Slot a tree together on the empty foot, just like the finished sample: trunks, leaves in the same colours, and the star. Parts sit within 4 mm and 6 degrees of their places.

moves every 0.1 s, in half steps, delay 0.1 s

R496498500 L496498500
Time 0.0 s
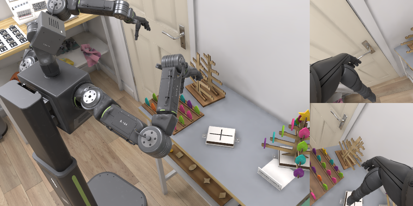C542 R511713509500600500562500578081t513490603i518589604m503590605r489590602l476588586e477701425 L461709611500600500438500422081t513510603i518411604m503410605r489410602l476412586e370659601

R496494500 L496494500
R496482500e502484501 L496484500e503486499
R498466499e502468501 L498466499e503470499
R498448499e502452501 L498450499e503454499
R496434498e504444505 L496434498e503446499
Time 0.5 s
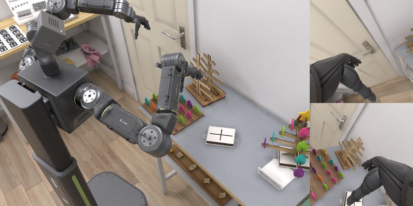C542 R511711509500600500562500578081t513490603i518589604m503590605r489590602l476588586e477699425 L461707611500600500438500422081t513510603i518411604m503410605r489410602l476412586e370657601

R496432500e504440505 L496432500e501442498
R496436500e503440504 L496436500e501442498
R497442501e502442501 L496442500e503444499
R497442501e502442501 L497442501e503446499
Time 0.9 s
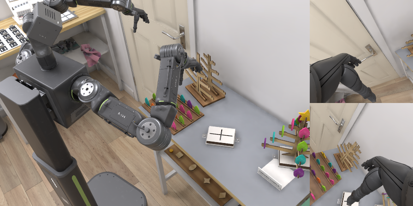C542 R511701509500600500562500578081t513490603i518589604m503590605r489590602l476588586e478690425 L461697611500600500438500422081t513510603i518411604m503410605r489410602l476412586e370648601

R498444499e502444501 L497444501e503448499
R496446498e502448501 L496446500e502450501
R496446498e502448501 L496448500e502450501
R496446500e502448501 L496446498e502448501
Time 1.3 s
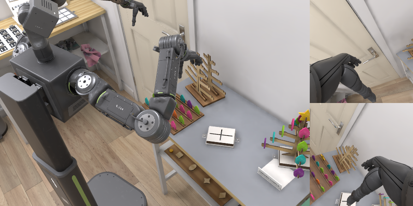C542 R511693509500600500562500578081t513490603i518589604m503590605r489590602l476588586e478681425 L461688611500600500438500422081t513510603i518411604m503410605r489410602l476412586e370639601

R496452500e498446499 L496452498e504448502
R496464500e497454496 L496464498e504456502
hold
hold
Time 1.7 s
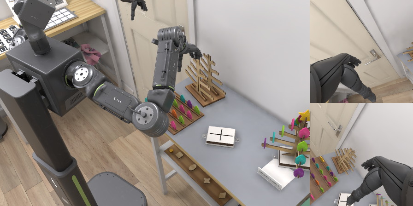C542 R511685509500600500562500578081t513490603i518589604m503590605r489590602l476588586e478673425 L461681611500600500438500422081t513510603i518411604m503410605r489410602l476412586e370631601

hold
hold
L483506507t500498501i500502501m500502500r500502500l500501501
L467518516t500493501i500507501m500508500r500508500l500506503
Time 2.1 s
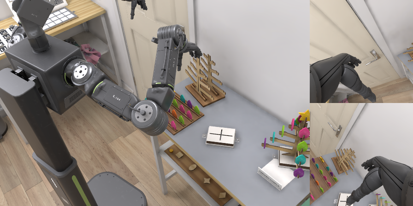C542 R511684509500600500562500578081t513490603i518589604m503590605r489590602l476588586e477672425 L461680611500600500438500422081t513510603i518411604m503410605r489410602l476412586e370629601

L444534529499502497500t500489501i500512501m500512500r500512500l500509504
L425546539499506497500t500488500i500512500m500512500r500512500
L409558549497512496500t500488500i500511500m500512500r500512500l500506503e408526546
L396568556497520496500t500488500i500511500m500512500r500512500l500508502e391536548
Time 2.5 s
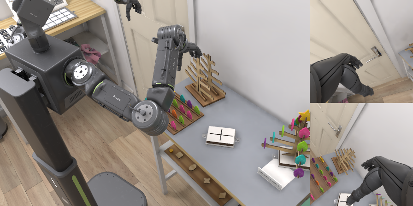C542 R511684509500600500562500578081t513490603i518589604m503590605r489590602l476588586e477672425 L453685615501600500436501423062t513498604i518424605m503423605r490423602l476421590e363631606

L389574559497524494500t500486500i500512500m500512500r500512500l501513502e377548548
L385576559495528493500t500487500i500511500m500512500r500512500l501514501e368560544
L384576561494532490500t500489500i500512500m500512500r500512500l500511500e364568534
L384576561494534490500t500491500i500506500m500508500r500505500l500510500e366570522
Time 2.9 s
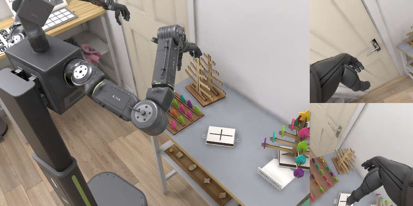C542 R511684509500600500562500578081t513490603i518589604m503590605r489590602l476588586e477672425 L436697625504600498427502432032t513483605i518438606m503438605r490438602l477435592e345637613

L383578563494534490500t500497500i500506500m500505500r500505500l500504500
L383576563494534490500t500497500m500503500r500503500l500505500
L384576561495534488500t500497499i500504499
L383576563497534489500t501487496i500508498m500504499r500502500
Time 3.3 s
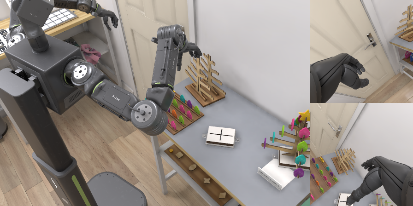C542 R511684509500600500562500578081t513490603i518589604m503590605r489590602l476588586e477672425 L418709635509599493415504447019t513477605i518445606m503445605r490445602l477443592e324649616

R498498499 L383576563497532489500t500498500i500502500m500501500
L386576562496530491500t501493498i500504499m500503499
L392572558498526492500t499505502i500496501m500499500
L399566555499524493500
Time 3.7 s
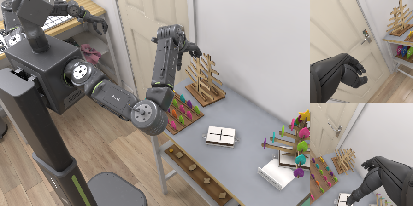C542 R511684509500600500562500578081t513490603i518589604m503590605r489590602l476588586e477672425 L400722644513598488408508463008t513470603i518450604m503448605r490446602l477444592e308661613

L411558548498518495500
L424550541500512496500
L438542533t500501500
L450532526e492510498
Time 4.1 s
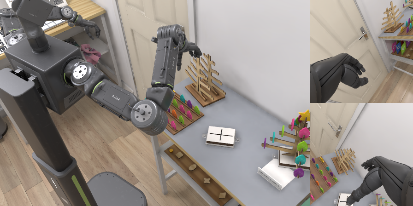C542 R511684509500600500562500578081t513490603i518589604m503590605r489590602l476588586e477672425 L387731652515598486405510471015t512474605i518446605m503447605r490446602l477444592e302669611

L467520514
L483510507
hold
hold
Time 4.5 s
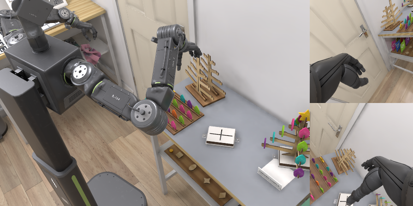C542 R511684509500600500562500578081t513490603i518589604m503590605r489590602l476588586e477672425 L381735655515598486405511472016t512475604i518446605m503447605r490446602l477444592e300670610

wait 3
L497498496
L497496496
hold
hold
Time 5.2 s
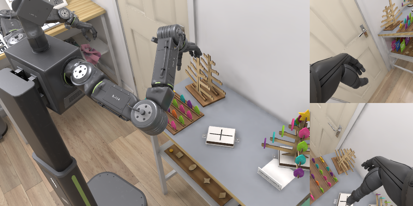C542 R511684509500600500562500578081t513490603i518589604m503590605r489590602l476588586e477672425 L381735655515598486405511472016t512475604i518446605m503447605r490446602l477444592e300670610

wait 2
R498500499
R498504499502502501500
R500508500504506502500
R502514501505510503500e499512502
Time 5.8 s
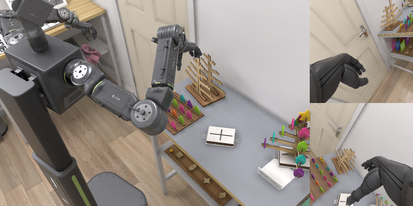C542 R511684509500600501563500578081t513490603i518589604m503590605r489590602l476588586e477672425 L381735655515598486405511472016t512475604i518446605m503447605r490446602l477444592e300670610

R501520503506512506500e498520499
R501526507510514507500e499526502
R500532513511518508500e502534505
R498538521515520510500e502536508
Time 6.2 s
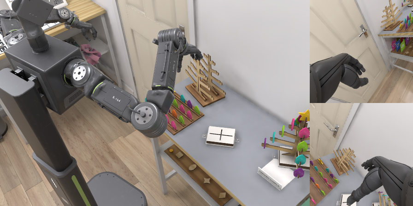C542 R511688510496600505568499573081t513490603i518589604m503590605r489590602l476588586e477674425 L381735655515598486405511472016t512475604i518446605m503447605r490446602l477444592e300670610

R494540528517520511500e502542508
R489544537519518512500e507544517
R484544548520516513500e510548523
R477544560522516514500e514550530
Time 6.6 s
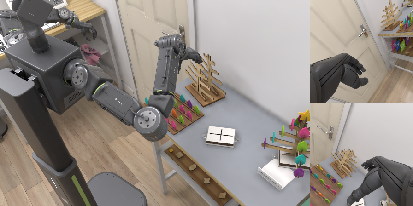C542 R511694515491599514575497566081t513490603i518589604m503590605r489590602l476588586e477680426 L381735655515598486405511472016t512475604i518446605m503447605r490446602l477444592e300670610

R469540572524512515500e515552535
R461536581526510516500e520550544
R452530590526506516500e523546551
R441524598525502513500e526542557
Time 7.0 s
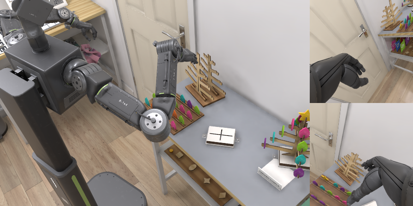C542 R506701527484595527580496560081t513490603i518589604m503590605r489590602l476588586e480688431 L381735655515598486405511472016t512475604i518446605m503447605r490446602l477444592e300670610

R435516601525498513500e529536565
R428508602524496510500e532528569
R423500599522494509500e532520567
R420496591521492507500e531508566
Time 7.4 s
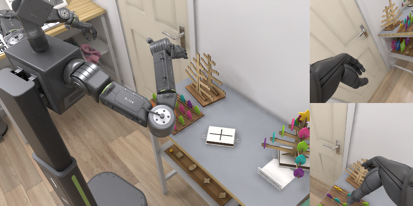C542 R496704544478590538580494559081t513490603i518589604m503590605r489590602l476588586e484694441 L381735655515598486405511472016t512475604i518446605m503447605r490446602l477444592e300670610

R420492582518490505500e530500568
R422492574516488504500e528492562
R428490564512488502500e526488557
R434492551511490501500e523484551
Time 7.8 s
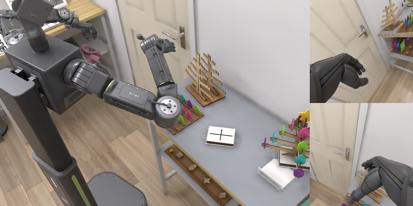C542 R483703558474585545577491563081t513490603i518589604m503590605r489590602l476588586e489695452 L381735655515598486405511472016t512475604i518446605m503447605r490446602l477444592e300670610

R443492540509492500500e520484540
R452494531507492499500e516482533
R463494523e514486525
R474496516504494500500e508488520
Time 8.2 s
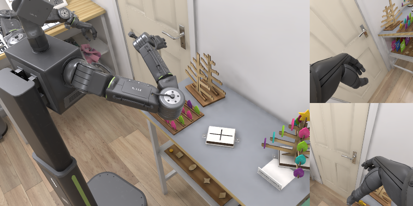C542 R474702565472583547574488566081t513490603i518589604m503590605r489590602l476588586e493692459 L381735655515598486405511472016t512475604i518446605m503447605r490446602l477444592e300670610

R483498507e505492512
R492498502
hold
R499498497
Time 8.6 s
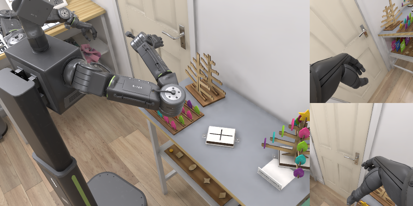C542 R471701567471583548573487567081t513490603i518589604m503590605r489590602l476588586e494690461 L381735655515598486405511472016t512475604i518446605m503447605r490446602l477444592e300670610

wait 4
R500498496
R498498495
hold
hold
hold
